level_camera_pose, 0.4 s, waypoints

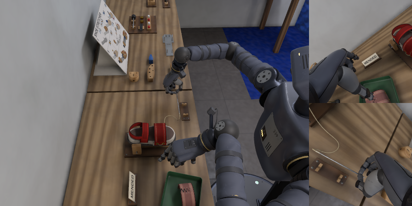R 106 925 959, 41 91 -1, -91 41 -2, 0, tips 18 39 107, 19 51 108, 7 45 63, -10 43 56, -22 42 51. L 73 794 490, -17 98 0, 98 17 3, 71, tips 15 13 123, 15 -104 124, 6 -43 74, -10 -40 66, -22 -39 60. Base. Camera 986, 0 72 69, 100 0 0
R527731490541591499409541498000t500500500i500500500m500500500r500500500l500500500 L518699373483598500598517503071t500500500i500500500m500500500r500500500l500500500 B500500500

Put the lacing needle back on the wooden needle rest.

R537735488544590498410544497000t500508496i502491494 L519698373483598500598517503072i500499500
